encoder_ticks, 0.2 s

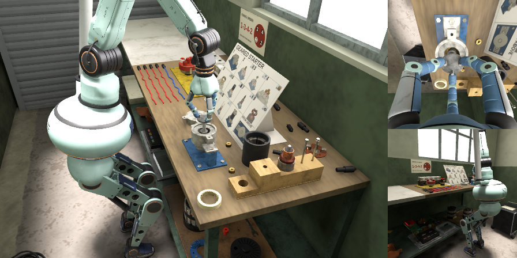R joints 49 12 115 10 46 -27, 270 -315 944, 2 -2 -100, 88 -48 2, 36, tips 0 -25 146, 22 13 147, -23 14 147. Torso joints 216. Base. Camera -45 -1213 1509, 25 80 -55, 96 -29 0
2600,2179,3352,2167,2573,1746,36,0,-25,146,22,13,147,-23,14,147,216,0,0,2048

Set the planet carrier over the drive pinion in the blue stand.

2596,2198,3364,2173,2541,1741,21,0,-18,143,7,8,141,-9,8,141,216,0,0,2048
